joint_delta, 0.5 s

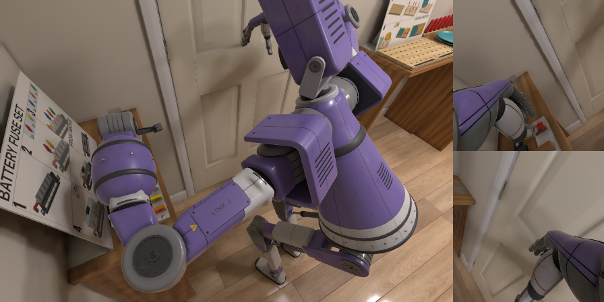R joints 152 65 -73 126 -89 99 -119, 436 -212 222, 0 0 -100, 100 0 0, 96, tips 15 -12 123, 21 106 124, 4 106 125, -13 107 122. L joints 97 85 -51 115 88 -60 7, 506 323 66, 7 -3 -100, -91 40 -8, 13, tips 15 -33 124, 23 -61 125, 6 -61 125, -10 -40 66. Torso joints 289. Base. Camera -11 514 588, 42 -51 -75, -77 -63 0

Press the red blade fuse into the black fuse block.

L464508480506477552502501t500500500i500500500m500500500r500500499 B500500500
